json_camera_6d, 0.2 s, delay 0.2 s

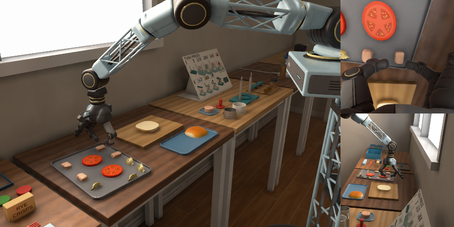R -289 121 1248, 0 93 36, -79 -22 57, 40, tips 0 -33 158, 30 125 157, 0 30 160, -30 124 158. Base. Camera 606, 0 -93 -36
{"arm": {"position": [-0.289, 0.121, 1.248], "rotation": [-0.610, 0.285, -0.739, -0.792, -0.223, 0.568], "gripper": 0.040, "thumb": [0.000, -0.033, 0.158], "index": [0.030, 0.125, 0.157], "middle": [0.000, 0.030, 0.160], "ring": [-0.030, 0.124, 0.158]}, "base": [0.000, 0.000, 0.000]}

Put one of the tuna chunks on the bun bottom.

{"arm": {"position": [-0.289, 0.146, 1.259], "rotation": [-0.608, 0.287, -0.741, -0.794, -0.221, 0.566], "gripper": 0.039, "thumb": [0.000, -0.032, 0.158], "index": [0.030, 0.125, 0.157], "middle": [0.000, 0.031, 0.160], "ring": [-0.030, 0.125, 0.157]}, "base": [0.000, 0.000, 0.000]}
